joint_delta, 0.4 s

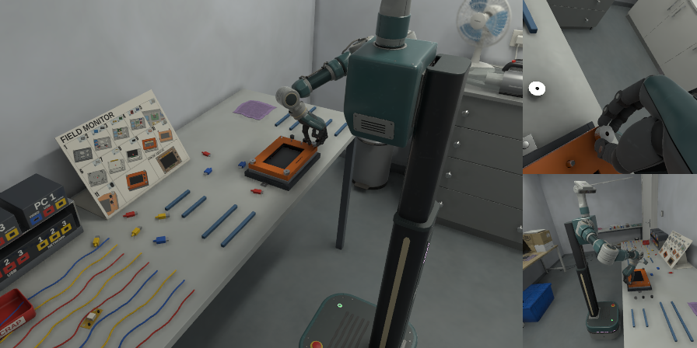R joints 60 54 -92 103 77 -105 -161, 359 -273 875, 0 0 -100, -82 -58 0, 13, tips 15 33 124, 23 60 125, 6 62 126, -10 42 56, -22 42 51. Torso joints 802. Base. Camera -233 1048 1715, 44 -70 -57, -85 -52 -2

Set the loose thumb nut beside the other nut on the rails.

R502501501504503496504487t500511497i499495499m500493497r500501499l500500500 B500500500
